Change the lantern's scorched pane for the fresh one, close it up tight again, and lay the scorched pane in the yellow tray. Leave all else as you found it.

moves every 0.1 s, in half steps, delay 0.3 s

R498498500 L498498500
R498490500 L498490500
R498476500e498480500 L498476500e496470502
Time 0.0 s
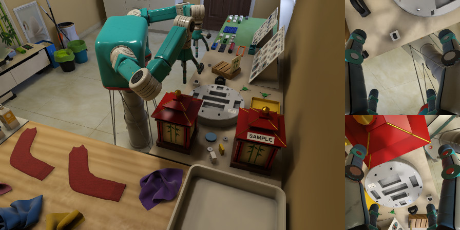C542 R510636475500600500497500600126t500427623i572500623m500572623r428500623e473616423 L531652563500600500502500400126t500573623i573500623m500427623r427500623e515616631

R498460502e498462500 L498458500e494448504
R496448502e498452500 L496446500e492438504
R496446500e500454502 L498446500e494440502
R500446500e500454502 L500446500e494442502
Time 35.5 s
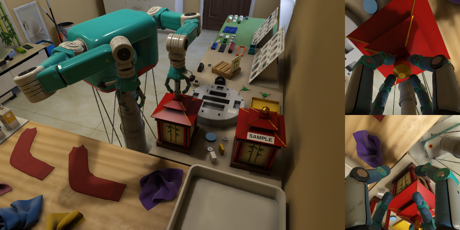C542 R459632415500600500536500593053t500467623i533500623m500533623r467500623e392598398 L503644449500600500477500403036t500524623i525500623m500476623r476500623e520598519

L498496502500616500500
L498496502500616500500
L500496502500616500500
L498496502500616498500
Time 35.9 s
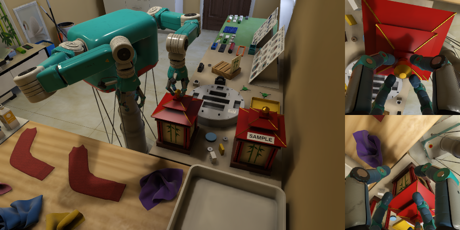C542 R459632415500600500536500593053t500467623i533500623m500533623r467500623e392598398 L503644449500600500411500454036t500524623i525500623m500476623r476500623e520599519

L498496502500614498500
L498496502502616500500
L500496502502616500500
L500496502500616500500
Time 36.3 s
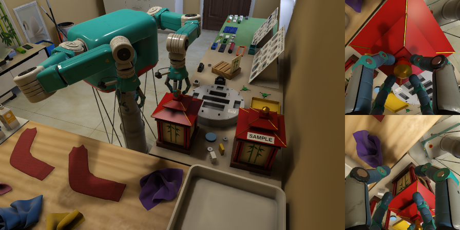C542 R459632415500600500536500593053t500467623i533500623m500533623r467500623e392598398 L503644449500600499408500538036t500524623i525500623m500476623r476500623e520599519

L500496502500608500500
L498496502500568500500
hold
L498496500500504498500
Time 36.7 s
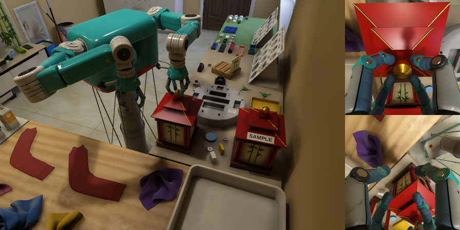C542 R459632415500600500536500593053t500467623i533500623m500533623r467500623e392598398 L503644449500600500469500595036t500524623i525500623m500476623r476500623e520600519

hold
hold
L498496502500496500500t500495500i497500500m500504500r504500500
L498496502500494500500i490500500m500510500r505500500
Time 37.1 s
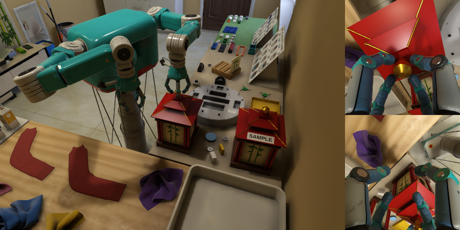C542 R459632415500600500536500593053t500467623i533500623m500533623r467500623e392598398 L503644449500600500499500600036t500524623i525500623m500476623r476500623e520600519

L500496502500492500500t500495500m500505500
L500496502500484500500t500495500i495500500m500505500r505500500
L500496502498446500500t500497500i500500499m500500499r505500500
L500496502498408500500t500498499i497500499m500503499r502500499e502508498
